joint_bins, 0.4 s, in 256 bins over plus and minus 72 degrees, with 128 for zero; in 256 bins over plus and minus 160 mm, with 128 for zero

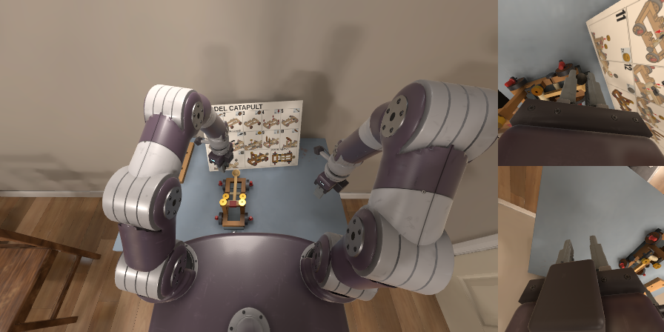R joints 15 1 36 120 -1 23 130, 316 -258 174, 0 0 -100, -58 82 0, 34. L joints -12 33 29 88 -1 30 -107, 458 105 105, -1 1 -100, 87 -50 -1, 20. Torso joints 749. Base. Head 0 57. Camera 12 -1 811, 54 0 -84, 0 -100 0

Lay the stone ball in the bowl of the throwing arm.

128 128 128 128 128 128 128 92 118 136 127 121 128 128 137 0 128 128 128 128 128 128
